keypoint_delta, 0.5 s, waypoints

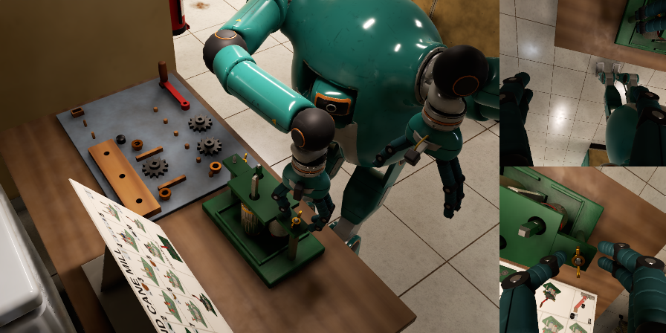R 116 762 587, 1 100 0, 90 -1 -44, 39, tips 0 -29 146, 12 27 146, -12 27 146. L 300 622 556, 0 100 0, -70 0 71, 126, tips 0 75 145, 12 -74 147, -12 -74 147. Base. Camera 928, 1 73 69, 100 -2 0

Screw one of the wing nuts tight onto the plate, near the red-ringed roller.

R491503496504500498494500502t500505499i500496500m500496500 L500500500 B500500500
